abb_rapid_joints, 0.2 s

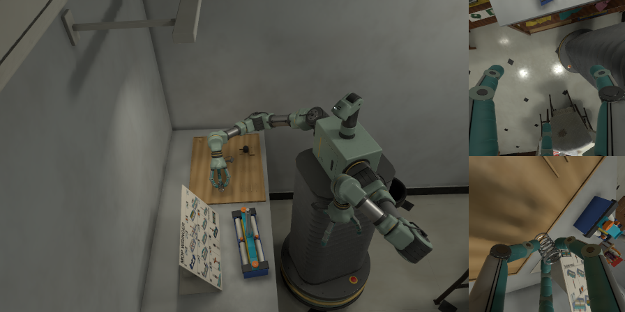R joints 50 48 -48 80 -114 92 91, 551 -266 89, 10 57 -82, 14 80 58, 30, tips 0 -21 145, 22 11 146, -21 10 146. L joints 152 76 -108 130 -109 146 -89, 253 360 404, 0 0 -100, 0 -100 0, 142, tips 0 82 147, 71 -41 147, -71 -41 147. Torso joints 377. Base. Camera 796 1040 1624, -17 -68 -71, -95 30 -6
T_ROB_R: MoveAbsJ [50.5,48.2,-47.5,79.9,-113.7,92.1,91.0], vmax, fine, tool0;
T_ROB_R: g_MoveTo 30.1;
T_ROB_R: Set_thumb [0.0,-21.2,145.0];
T_ROB_R: Set_index [21.7,10.8,146.1];
T_ROB_R: Set_middle [-21.5,10.2,146.0];
T_ROB_L: MoveAbsJ [152.0,76.0,-108.0,130.0,-109.0,146.4,-89.1], vmax, fine, tool0;
T_ROB_L: g_MoveTo 142.1;
T_ROB_L: Set_thumb [0.0,82.0,146.6];
T_ROB_L: Set_index [71.1,-41.0,146.5];
T_ROB_L: Set_middle [-71.1,-41.0,146.5];
Set_torso [376.6];
Set_base [0.0,0.0,0.0];

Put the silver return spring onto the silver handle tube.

T_ROB_R: MoveAbsJ [51.0,48.3,-47.6,80.1,-113.5,92.6,91.1], vmax, fine, tool0;
T_ROB_R: g_MoveTo 15.4;
T_ROB_R: Set_thumb [0.0,-19.4,144.3];
T_ROB_R: Set_index [12.8,8.1,143.1];
T_ROB_R: Set_middle [-12.7,7.6,143.1];
Set_base [0.0,0.1,0.0];
